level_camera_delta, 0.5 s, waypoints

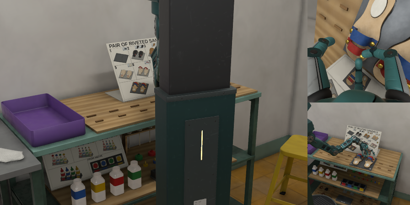R 175 560 1980, 44 86 27, -73 52 -44, 52, tips 0 -73 152, 15 9 139, -10 6 135. Base. Camera 636, 0 32 95, 100 1 0

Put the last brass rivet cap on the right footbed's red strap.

R497524502500500500484t500500500i489493491m505497496 B500500500
